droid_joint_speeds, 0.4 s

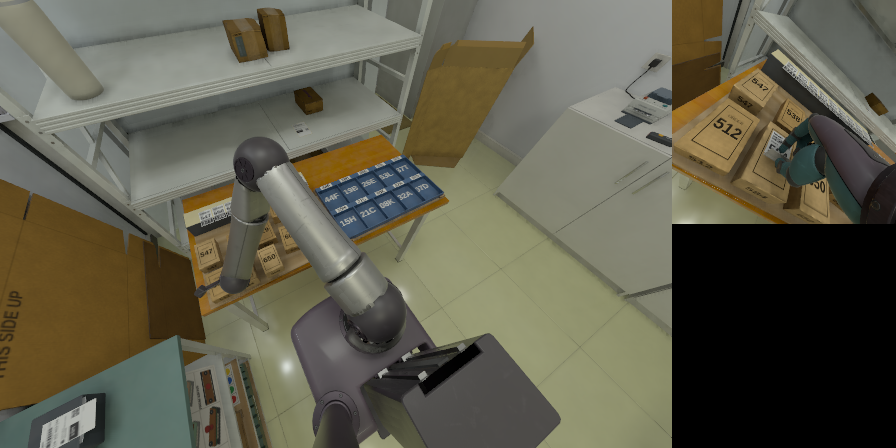R joints -17 60 32 113 56 -53 -38, 453 277 836, 9 0 -100, 100 2 9, 0, tips 14 38 123, 16 63 126, 7 44 71, -10 40 63, -21 40 57. Torso joints 746. Base. Camera 5 121 1620, 49 -27 -83, -47 -88 0

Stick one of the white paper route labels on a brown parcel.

[0.01, 0.00, 0.00, -0.01, 0.03, 0.03, -0.04, 0.87, 0.003, -0.006, 0.000, 0.003, -0.017, -0.001, 0.000, 0.000, 0.004, 0.000, 0.000, 0.004, -0.001, 0.000, 0.002, 0.000, 0.000, 0.000, 0.000]
